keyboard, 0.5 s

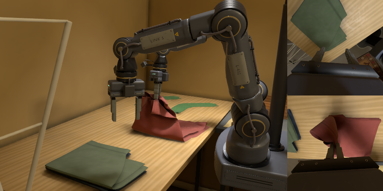R 72 328 1350, -6 99 -12, 46 14 88, 8. L -50 296 927, 0 100 0, 95 -1 31, 68. Base. Camera 507, 1 23 97, 100 -3 0

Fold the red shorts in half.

R> d3 w5 x4
